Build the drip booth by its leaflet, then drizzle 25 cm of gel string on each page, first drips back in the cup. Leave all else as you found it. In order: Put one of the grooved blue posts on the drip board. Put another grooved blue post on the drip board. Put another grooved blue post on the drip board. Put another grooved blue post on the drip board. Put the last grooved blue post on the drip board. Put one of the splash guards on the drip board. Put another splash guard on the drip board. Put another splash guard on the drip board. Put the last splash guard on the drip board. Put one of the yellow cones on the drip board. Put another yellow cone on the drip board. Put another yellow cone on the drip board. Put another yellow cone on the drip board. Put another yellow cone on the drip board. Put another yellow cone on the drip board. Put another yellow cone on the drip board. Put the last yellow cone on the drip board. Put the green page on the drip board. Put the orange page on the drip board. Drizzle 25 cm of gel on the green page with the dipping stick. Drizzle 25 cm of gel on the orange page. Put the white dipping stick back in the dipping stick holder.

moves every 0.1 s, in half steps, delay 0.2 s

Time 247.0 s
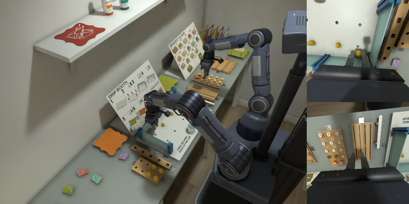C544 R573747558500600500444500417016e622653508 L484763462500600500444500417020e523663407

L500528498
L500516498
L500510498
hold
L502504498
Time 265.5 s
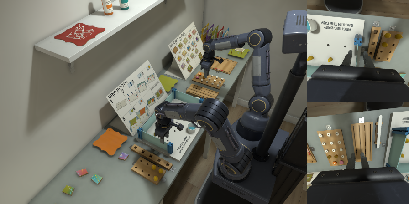C544 R573747558500600500444499417016e622652508 L493753428499600502444501417034e538650379

L450512410498500500500
L460524428
L473538450498500500500
L484544471
L494544487
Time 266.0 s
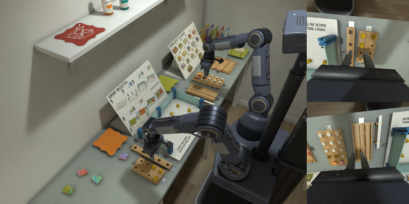C544 R573747558500600500444500417016e622652508 L482758408500600501444501417034e535652375

L499536494
L501524496
L502514498
L502508500
L502504500
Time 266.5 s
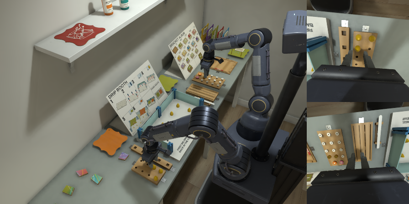C544 R573747558500600500444500417016e622652508 L480766406500600500444500417034e530655377

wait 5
L502500500
hold
hold
hold
L502508498
L502520498500498500500
L502528498
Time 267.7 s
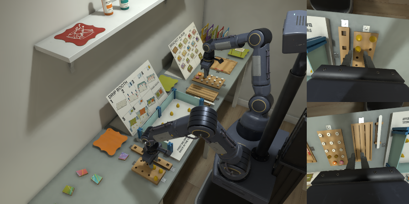C544 R573747558500600500444500417016e622652508 L481767407500600500444500417034e529655378

L502532500
L502530500
L502526498
L502514498
L502504498
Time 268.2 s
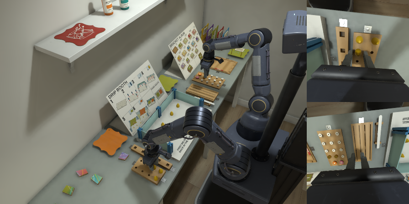C544 R573747558500600500444500417016e622652508 L481775407500600500444500417034e525658380

hold
L500498500500500500466
hold
hold
L502500498
